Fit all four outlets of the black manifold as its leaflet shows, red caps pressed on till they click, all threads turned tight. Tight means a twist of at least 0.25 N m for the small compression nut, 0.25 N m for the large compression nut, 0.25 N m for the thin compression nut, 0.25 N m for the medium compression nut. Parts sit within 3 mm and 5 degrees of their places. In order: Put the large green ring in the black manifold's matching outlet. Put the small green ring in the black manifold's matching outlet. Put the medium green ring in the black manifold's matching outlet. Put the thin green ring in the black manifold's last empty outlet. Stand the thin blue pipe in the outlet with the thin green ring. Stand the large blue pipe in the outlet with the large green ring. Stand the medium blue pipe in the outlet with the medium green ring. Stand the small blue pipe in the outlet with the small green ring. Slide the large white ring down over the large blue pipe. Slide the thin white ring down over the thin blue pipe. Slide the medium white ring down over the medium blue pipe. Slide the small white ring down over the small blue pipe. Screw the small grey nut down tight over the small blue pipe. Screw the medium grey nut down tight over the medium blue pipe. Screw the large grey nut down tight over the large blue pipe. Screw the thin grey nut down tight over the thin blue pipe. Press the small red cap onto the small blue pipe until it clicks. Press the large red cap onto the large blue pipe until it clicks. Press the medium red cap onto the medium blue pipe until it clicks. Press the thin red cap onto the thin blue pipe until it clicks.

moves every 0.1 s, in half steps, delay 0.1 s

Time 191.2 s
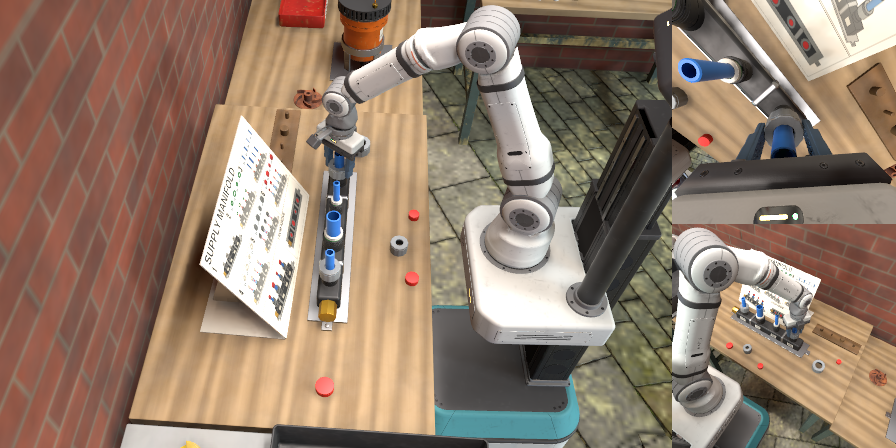C552 R503797522499600500424499565051e570681493

R504502499499616498500
R504502499498618499500
R504502499498618499500
R504502499498618499500
R504500499498618501500
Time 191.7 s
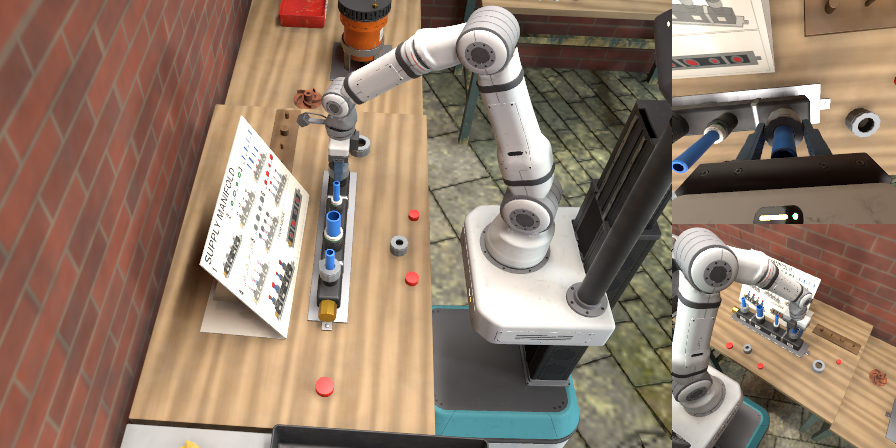C552 R503798522499600501517499598051e570681492

R504500499498618501500
R504500499498618501500
R504500499498618501500
R504500499499618502500
R504500499499618502500
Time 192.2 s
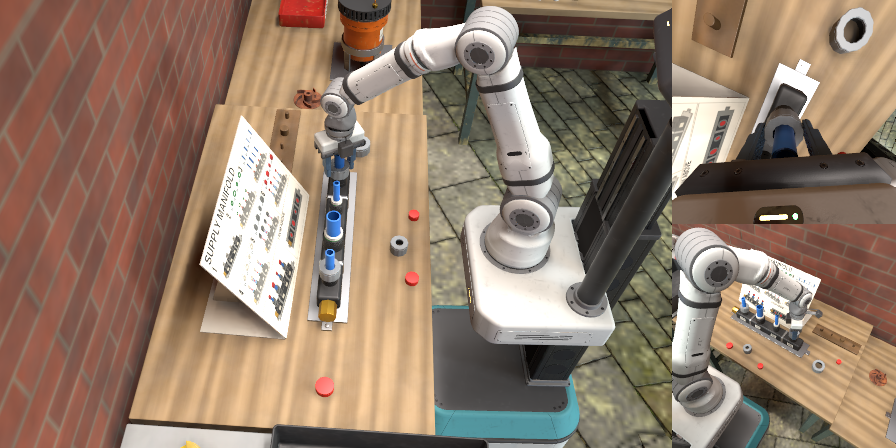C552 R503798522500600501594499533051e569681492

R504500501499618502500
R504500501499618502500
R504500501499618502500
R504500501501620502500
R506500500501620502500
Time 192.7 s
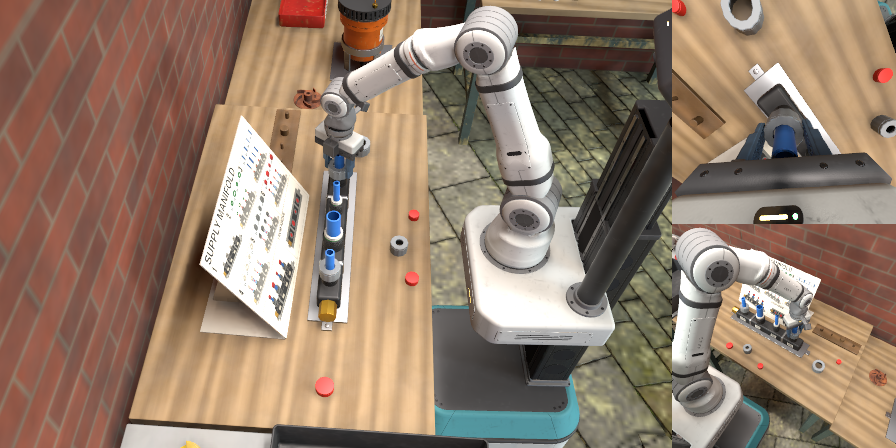C552 R503798522500600500575500434051e569681493

R506500500501618502500
R506500500500618500500
R506500500500610500500
R506500498500572500500
hold
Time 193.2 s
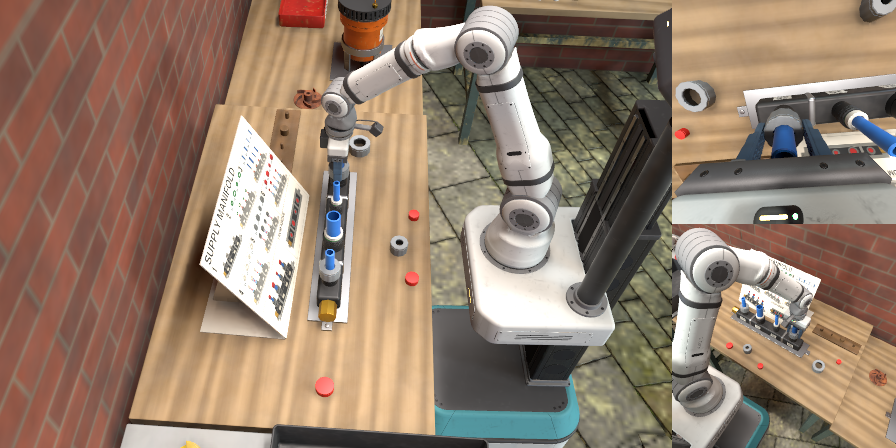C552 R503798522499600500484500401051e569681493

R506500498
hold
R502498499500500500500
hold
hold
hold
R500500500
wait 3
R500500500500500500510
hold
hold
